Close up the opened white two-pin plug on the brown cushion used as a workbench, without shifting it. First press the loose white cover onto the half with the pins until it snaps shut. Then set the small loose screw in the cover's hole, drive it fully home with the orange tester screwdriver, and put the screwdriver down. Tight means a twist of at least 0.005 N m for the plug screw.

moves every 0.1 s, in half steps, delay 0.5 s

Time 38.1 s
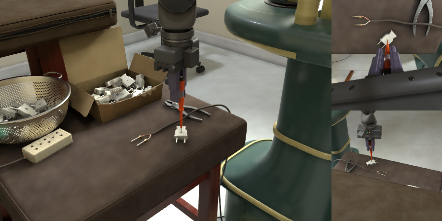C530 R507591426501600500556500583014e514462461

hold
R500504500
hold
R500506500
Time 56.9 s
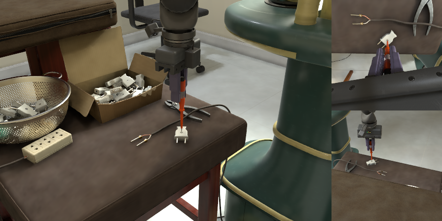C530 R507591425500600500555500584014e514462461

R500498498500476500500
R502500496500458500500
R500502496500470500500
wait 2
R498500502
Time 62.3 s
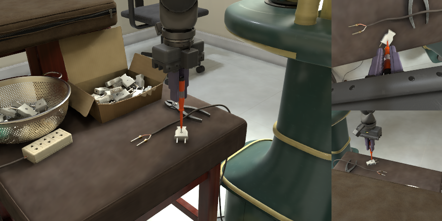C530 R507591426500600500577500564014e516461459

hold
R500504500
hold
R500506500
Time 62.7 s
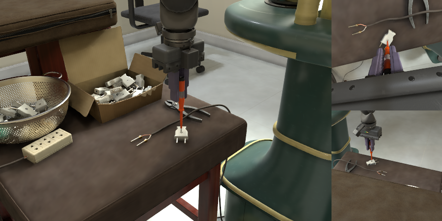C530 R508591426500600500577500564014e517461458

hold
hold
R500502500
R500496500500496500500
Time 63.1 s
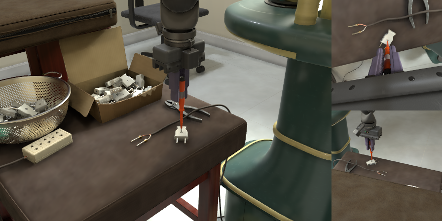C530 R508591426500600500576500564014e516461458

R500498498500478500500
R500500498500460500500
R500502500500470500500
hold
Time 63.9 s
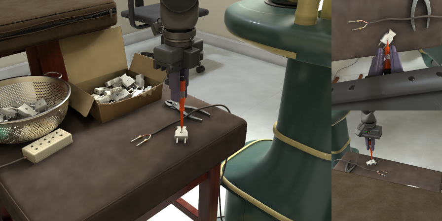C530 R508591425500600500563500578014e515462460

R498500502
hold
hold
hold
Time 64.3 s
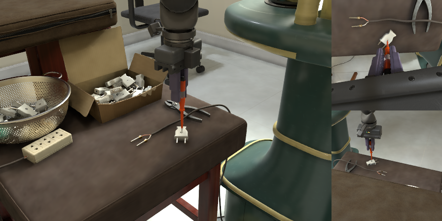C530 R507591426500600500561500579014e515462460

R502502498
hold
R502502496
hold
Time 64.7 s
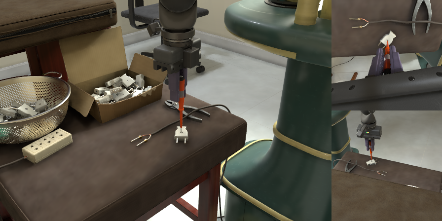C530 R507591426500600500562500579014e515462461

R502502498
R500502500
R500502502
hold
R498502502
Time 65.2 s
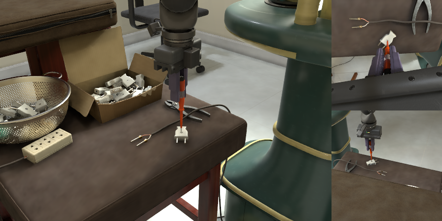C530 R507591426500600501561500579014e515462460

R498502502
hold
R500504500
hold
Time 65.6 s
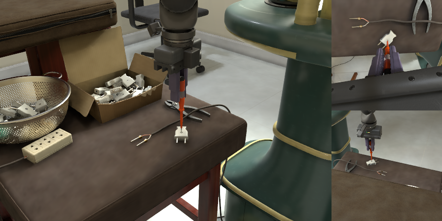C530 R507591426500600500561500579014e515462460

R500506500
hold
hold
R500502500
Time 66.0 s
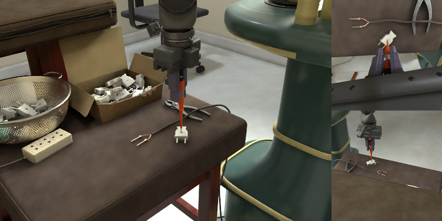C530 R507591426500600500562500579014e514462461

R500498500500494500500
R498498498500468502500
R496500496500444502500
R496500496500458500500
R498502500500484500500
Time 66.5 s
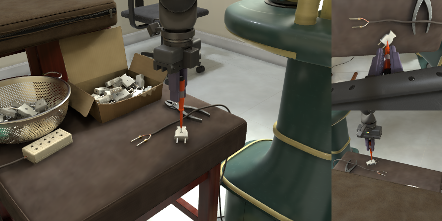C530 R507591426500600500562500579014e515462461

R502502500
hold
hold
R504502498
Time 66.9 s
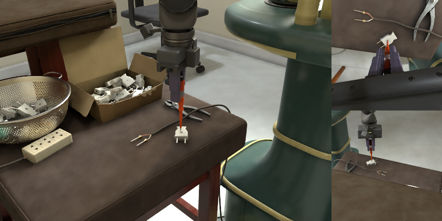C530 R506591425500600500537500593014e513463463

hold
R504502498
R502502500
hold
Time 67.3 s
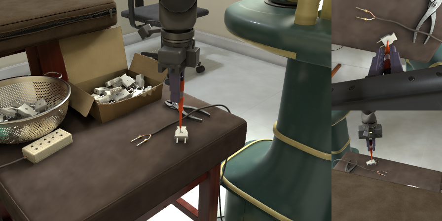C530 R507591425499600500536500593014e513463463

R500502502
R498502502
hold
R498502502
hold
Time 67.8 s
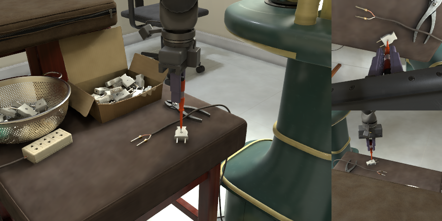C530 R507591425499600500536500593014e513463462

R500502500
hold
R502502500
R502502500
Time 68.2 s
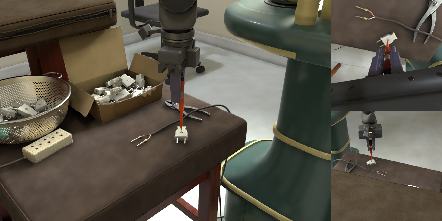C530 R507591425500600500536500593014e512463463

hold
R502504500
hold
R500506500
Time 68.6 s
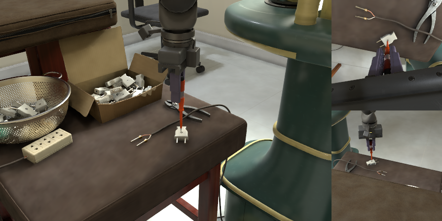C530 R507591425499600500536500593014e513463462

hold
hold
R500502500
R502496500500506498500
R502496504500536498500
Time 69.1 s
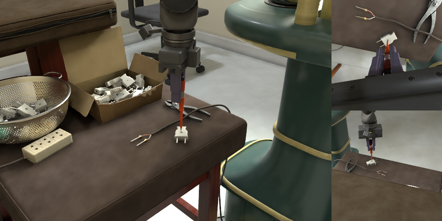C530 R507591425499600500536500593014e513463462

R502498506500566500500
R504500504500580500500
R504500500500576500500
R504502500500548500500
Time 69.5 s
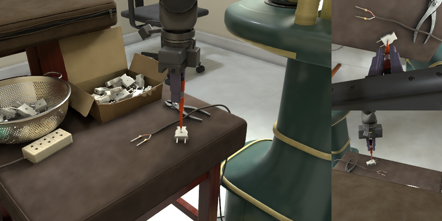C530 R507591425500600500537500593014e513463463

R502502500
hold
R498500502
hold
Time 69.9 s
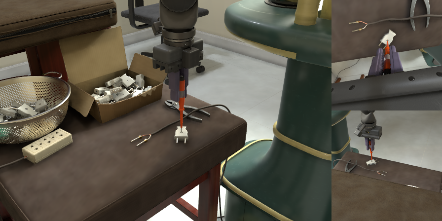C530 R508591426500600500580500561014e517461458

R500502502
R500500502
R500500504
R500500502
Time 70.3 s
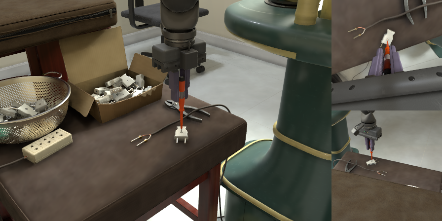C530 R508591426500600500584500554014e517461457

R500500498
hold
R502500498
R502500496
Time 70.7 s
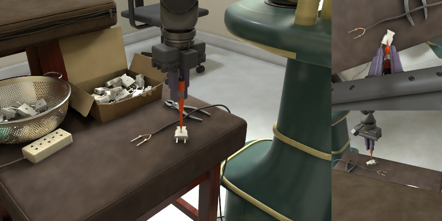C530 R508591426500600500584500555014e517461457

hold
hold
R500500502
hold
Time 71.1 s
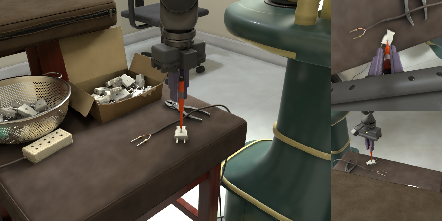C530 R508591426500600500584500555014e517461457

R498500504
R498500504
hold
hold
hold
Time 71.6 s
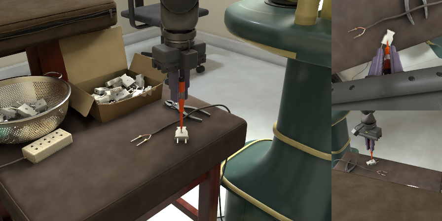C530 R508591426500600500584500555014e517461457

R500502498
R500504498
hold
hold
R502506500500516500500
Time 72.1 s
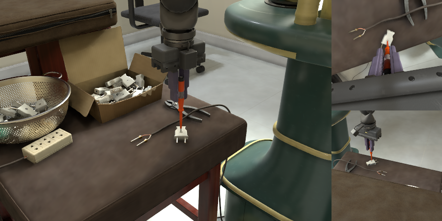C530 R508591426500600500584500555014e517461457

R504508502500536500500
R506510502500562500500
R508510502500584500500
R508510500500594500500
R508510500500598498500
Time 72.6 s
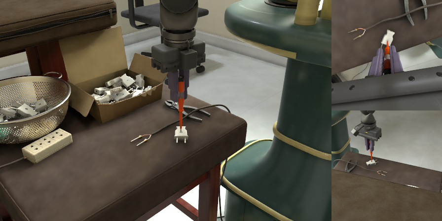C530 R508591426500600500585500553014e517461456

R508510498498598498500
R508510498498598500500
R508510496500596500500
R506508494500596498500
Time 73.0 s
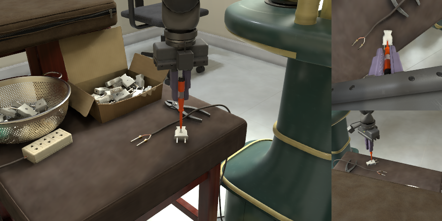C530 R509591427500600500600500505014e522459451

R506508492500598498500
R504510492500598498500
R504508492500598498500
R502508492498598498500
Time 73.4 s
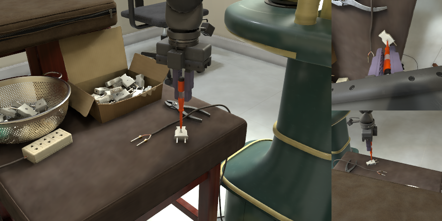C530 R510591426500600500578500437014e527458445

R502508492498598500500
R500508492500598500500
R498508492500596498500
R496508494498596498500
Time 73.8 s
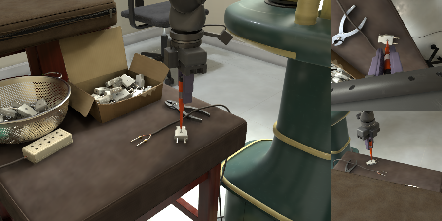C530 R511591425500600500516500401014e531458440

R496508496498598498500
R496508496498598498500
R496508496500598500500
R494508498500596500500
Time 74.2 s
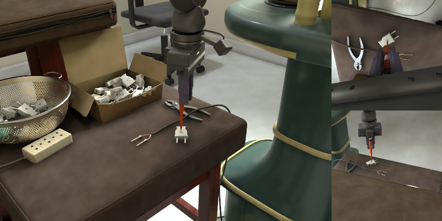C530 R511591423499600501446500416014e535459435

R494508500498598498500
R494508500498592498500
R498508500500556500500
R502508498500520500500
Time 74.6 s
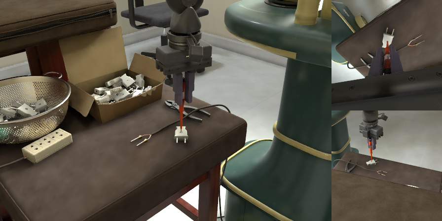C530 R510591422500600500403500474014e539460430

hold
hold
R500504498500496498500
R500500498500492498500
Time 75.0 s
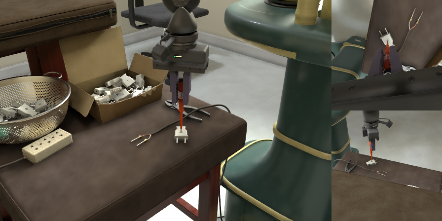C530 R508591422500600500408500540014e543462425

R500494498e490492514
R502490500498492500500e487486524
R504492500498456500500e481484533
R508496498500416500500e477488533
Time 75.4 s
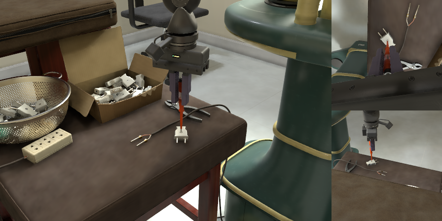C530 R508591422499600500410499543014e543462425

R508498500500398500500
R510500502500394500500
R508500504500394500500
R508498504500396500500
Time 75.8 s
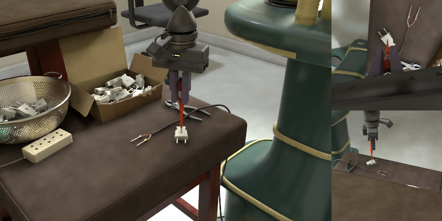C530 R508590422500600500406500534014e540460429

R506498506500396500500
R506500508500396500500
R504500510500398500500
R502500510500400502500
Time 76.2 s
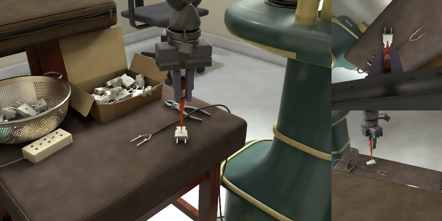C530 R510590422500600500409500459014e536458435

R500500510502398502500
R498500508502396500500
R496500508500396500500
R494500508500396500500
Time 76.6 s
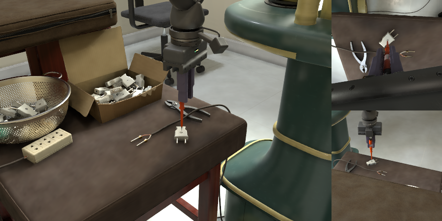C530 R512590423501600500466500406014e532457441

R494500506500396500500
R494500506500396500500
R492500504500396502500
R490500502500396502500
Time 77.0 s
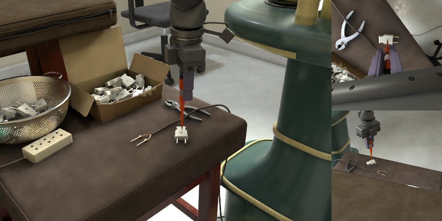C530 R511590425500600500542500409014e528457446

R490500500502394500500
R490500498502396500500
R492500496500396500500
R492498494500394502500
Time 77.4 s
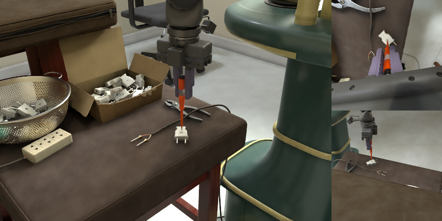C530 R510590427501600500594499467014e522458452

R494500494500394502500
R496500492500396500500
R498500492500396500500
R498500492500396500500
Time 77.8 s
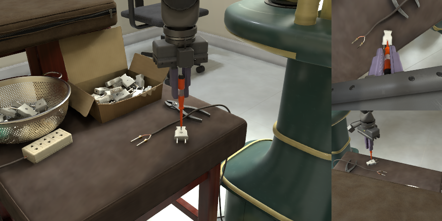C530 R508590426500600500589499545014e516461460

R500500490500396500500
R502500490500394500500
R506500492500394500500
R506500492500400500500
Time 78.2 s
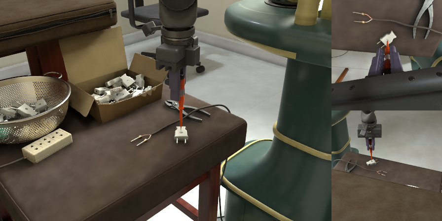C530 R507590425500600500529500596014e510465467

R504504496500436500500
R502506498500476500500
R502508500
R500508500
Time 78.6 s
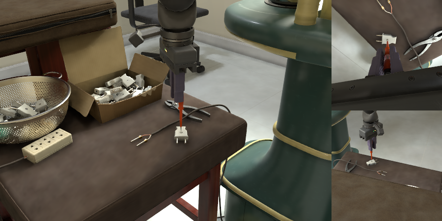C530 R507590423500600500452500588014e505470473

R500506500500500500500
hold
hold
R500502500
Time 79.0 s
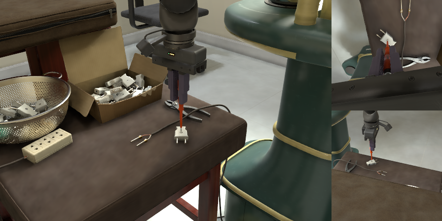C530 R507591422500600500422500562014e503473474

R500498500500496500500
R500498496500472502500
R502498492500450502500
R502500494500462500500
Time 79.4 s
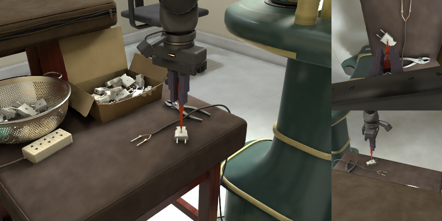C530 R507591422500600500422500562014e503473473

hold
R502502502
hold
R502500502
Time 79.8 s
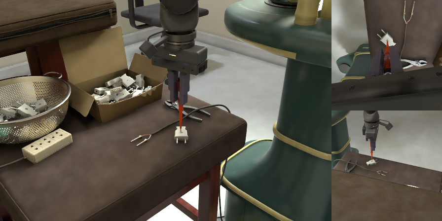C530 R508591421499600500411500545014e502474474

hold
R500500502
R500500504
R500500502
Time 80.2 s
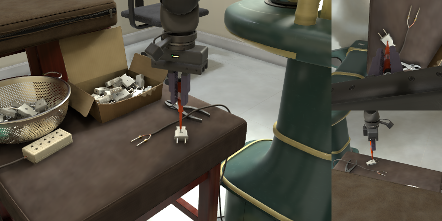C530 R508591421500600500408500540014e502474474

hold
R500500496
hold
R498500496
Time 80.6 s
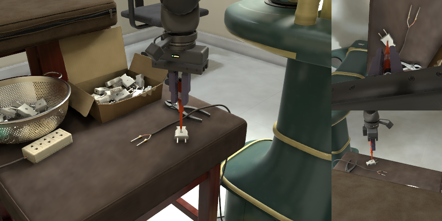C530 R508591422500600500408500540014e502474474

hold
R500500500
R502500502
hold
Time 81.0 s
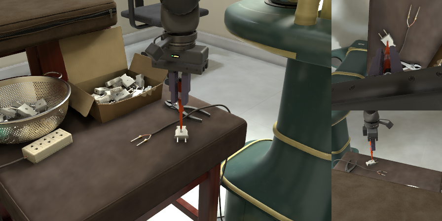C530 R508591421500600500408500540014e502474474

R502500502
R500500504
R500502504
R500502500
